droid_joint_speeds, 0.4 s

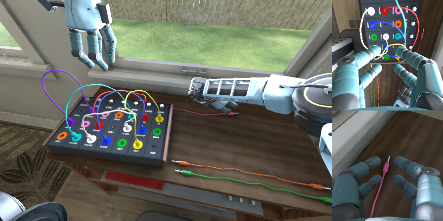R joints 101 6 -126 70 -112 92 38, 609 -191 97, 38 -71 -59, -88 -47 1, 22, tips 19 -19 131, 19 19 131, -19 19 131, -19 -19 131. L joints 140 46 -109 94 -59 110 46, 428 239 361, 0 8 -100, 100 0 0, 21, tips 18 19 131, 19 -19 131, -19 -18 131, -19 19 131. Torso joints 600. Base. Camera 132 15 538, 66 12 -75, 18 -98 0

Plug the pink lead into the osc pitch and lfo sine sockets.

[-0.01, 0.00, -0.01, -0.01, -0.01, -0.01, 0.00, 0.80, 0.000, 0.000, 0.000, 0.000, 0.000, 0.000, 0.000, 0.000, 0.000, 0.000, 0.000, 0.000, -0.01, 0.00, 0.00, 0.00, 0.00, 0.00, 0.00, 0.81, 0.000, 0.000, 0.000, 0.000, 0.000, 0.000, 0.000, 0.000, 0.000, 0.000, 0.000, 0.000, 0.000, 0.000, 0.000, 0.000]
